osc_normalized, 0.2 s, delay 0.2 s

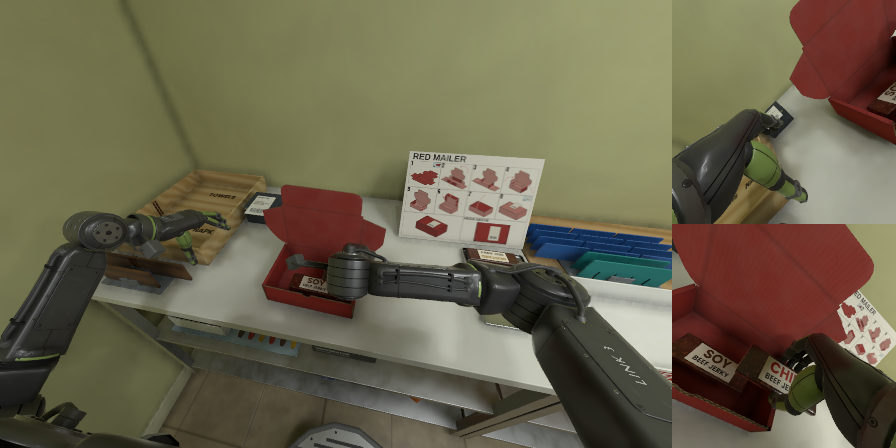R 453 46 107, 15 -1 -99, 99 -5 15, 47, tips 14 14 124, 21 75 125, 4 75 125, -12 76 122, -27 71 109. L 451 419 151, 25 -8 -97, -92 29 -26, 96, tips 15 12 123, 21 -104 125, 4 -106 126, -13 -106 121, -28 -103 103. Base. Camera 106 18 579, 74 14 -66, 18 -98 0

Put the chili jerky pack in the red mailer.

[0.027, 0.219, -0.133, 0.010, 0.128, -0.006, 0.33, 0.007, -0.001, 0.000, 0.000, 0.000, 0.000, 0.000, 0.000, 0.000, 0.000, 0.000, 0.000, 0.000, 0.000, 0.000, -0.002, 0.001, 0.001, 0.000, 0.000, 0.000, -1.00, 0.000, 0.000, 0.000, 0.000, 0.000, 0.000, 0.000, 0.000, 0.000, 0.000, 0.000, 0.000, 0.000, 0.000, 0.000, 0.000, 0.000, 0.000]
